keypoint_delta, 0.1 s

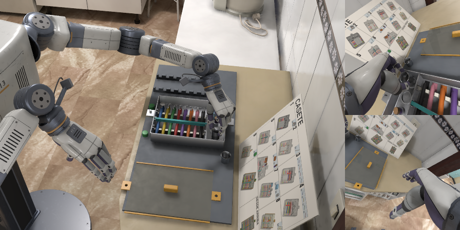R -189 810 637, 0 100 0, 94 0 -33, 96, tips 15 -12 123, 21 106 124, 4 106 125, -13 107 122, -28 104 102. L 167 1005 943, -3 98 -20, -56 15 81, 16, tips 15 -25 124, 16 -68 125, 6 -44 64, -10 -41 57, -21 -41 52. Base. Camera 1078, 1 71 71, 100 -2 0

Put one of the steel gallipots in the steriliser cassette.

R500500500 L500506502509498487492502512t501492499i501507498m500499499r500500500l500499499 B500500500
